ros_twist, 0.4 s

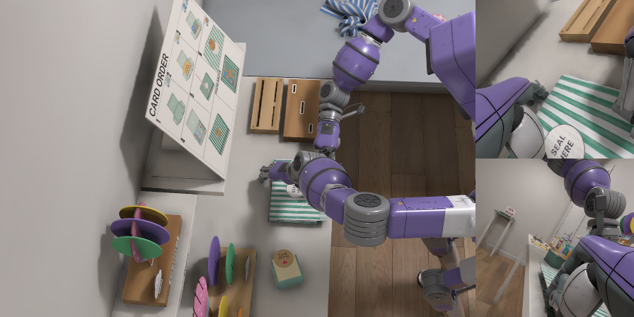R 463 -62 37, 2 61 -79, 17 78 61, 0, tips 21 44 81, 17 48 125, 6 44 74, -10 40 66. L 572 -15 19, -12 6 -99, -86 49 13, 96, tips 15 30 112, 21 -122 114, 4 -123 115, -12 -124 111. Base. Camera 475 878 1596, 14 -52 -84, -99 -11 -9

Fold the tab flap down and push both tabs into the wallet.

right_twist: {linear: {x: 0.000, y: 0.002, z: -0.045}, angular: {x: 0.00, y: 0.00, z: 0.00}}
right_gripper: {position: 0.000}
right_thumb: {thumb_x: 0.000, thumb_y: 0.000, thumb_z: 0.000}
right_index: {index_x: -0.002, index_y: 0.003, index_z: 0.001}
right_middle: {middle_x: 0.000, middle_y: 0.000, middle_z: 0.000}
right_ring: {ring_x: 0.000, ring_y: 0.000, ring_z: 0.000}
left_twist: {linear: {x: -0.009, y: -0.001, z: 0.001}, angular: {x: 0.00, y: 0.00, z: 0.00}}
left_gripper: {position: 0.096}
left_thumb: {thumb_x: 0.001, thumb_y: -0.003, thumb_z: 0.003}
left_index: {index_x: 0.000, index_y: 0.000, index_z: 0.000}
left_middle: {middle_x: 0.000, middle_y: 0.000, middle_z: 0.000}
left_ring: {ring_x: 0.000, ring_y: 0.000, ring_z: 0.000}
cmd_vel: {linear: {x: 0.000, y: 0.000}, angular: {z: 0.000}}
